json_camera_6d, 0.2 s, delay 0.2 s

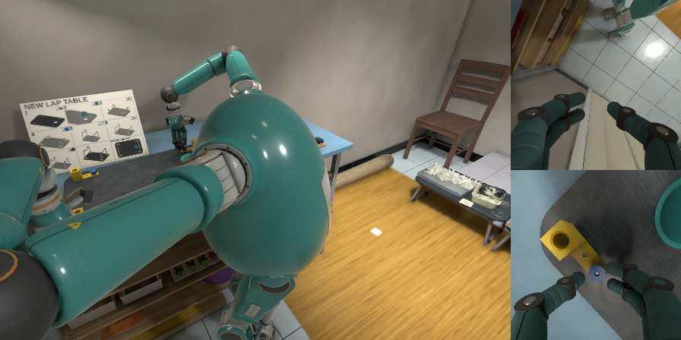R -330 -116 1244, 9 82 56, -10 57 -82, 26, tips 0 -22 145, 12 21 147, -12 21 147. L -367 183 556, 1 84 55, 88 25 -40, 27, tips 0 23 145, 12 -21 147, -12 -21 147. Base. Camera 1466, -1 -84 -54
{"right": {"position": [-0.330, -0.116, 1.244], "rotation": [0.991, -0.014, -0.133, -0.101, 0.569, -0.816], "gripper": 0.026, "thumb": [0.000, -0.022, 0.145], "index": [0.012, 0.021, 0.147], "middle": [-0.012, 0.021, 0.147]}, "left": {"position": [-0.367, 0.183, 0.556], "rotation": [0.470, -0.487, 0.736, 0.882, 0.250, -0.398], "gripper": 0.027, "thumb": [0.000, 0.023, 0.145], "index": [0.012, -0.021, 0.147], "middle": [-0.012, -0.021, 0.147]}, "base": [0.000, 0.000, 0.000]}

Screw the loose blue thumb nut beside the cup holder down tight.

{"right": {"position": [-0.331, -0.113, 1.244], "rotation": [0.705, -0.459, 0.541, 0.704, 0.354, -0.616], "gripper": 0.026, "thumb": [0.000, -0.022, 0.145], "index": [0.012, 0.021, 0.146], "middle": [-0.012, 0.021, 0.147]}, "left": {"position": [-0.367, 0.183, 0.556], "rotation": [0.470, -0.487, 0.736, 0.882, 0.251, -0.398], "gripper": 0.027, "thumb": [0.000, 0.023, 0.145], "index": [0.012, -0.021, 0.147], "middle": [-0.012, -0.021, 0.147]}, "base": [0.000, 0.000, 0.000]}
